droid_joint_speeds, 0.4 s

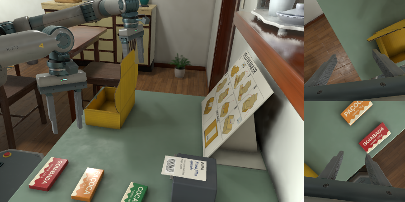R joints 109 45 -97 97 97 -98 102, 631 -308 109, 5 -13 -99, -78 -63 4, 61. L joints 106 27 -90 73 97 -97 27, 731 182 157, 11 0 -99, -33 -94 -4, 100. Torso joints 498. Base. Camera 975 -923 541, -13 88 -45, 99 16 4

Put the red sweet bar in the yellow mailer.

[0.03, 0.20, -0.05, 0.02, -0.08, -0.07, 0.49, 0.36, 0.00, 0.00, 0.00, 0.00, 0.00, 0.00, 0.00, 0.22, 0.000, 0.000, 0.000, 0.000]
